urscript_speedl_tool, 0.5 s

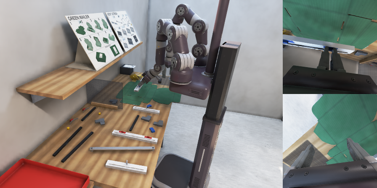R 239 532 1469, 0 100 0, -67 0 -74, 94. L 16 571 1349, -57 75 35, -35 16 -92, 11. Base. Camera 681, 2 44 90, 100 -4 0

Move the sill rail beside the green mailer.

speedl(in_tool([0.000, 0.000, 0.000, 0.00, 0.00, 0.00]), a=5) # right
rq_move(0) # right
speedl(in_tool([0.054, 0.121, 0.010, -0.33, -0.05, 0.05]), a=5) # left
rq_move(255) # left
set_base([0.000, 0.000, 0.000])
